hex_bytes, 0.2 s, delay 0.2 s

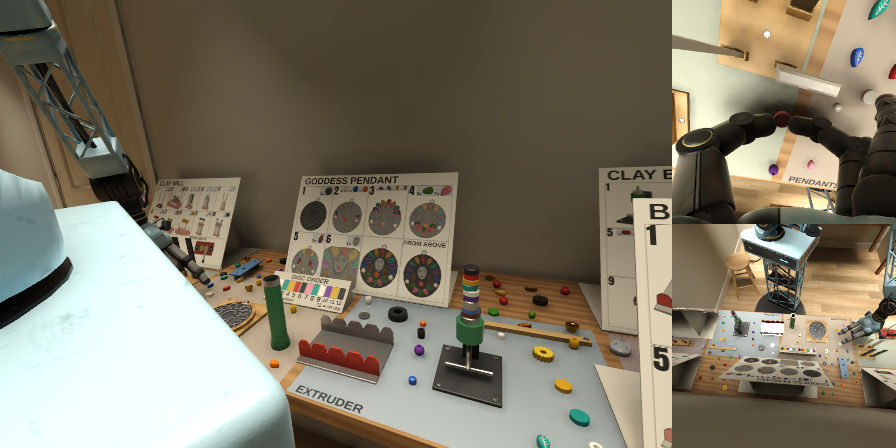R -476 330 734, 8 99 9, 97 -5 -25, 12, tips 0 -21 157, 30 112 167, 0 15 160, -30 112 167. Camera 1141, -2 26 97, 100 8 0

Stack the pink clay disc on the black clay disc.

73FA7A73181F7FA6C3F1A800800800800800800800800800800800800
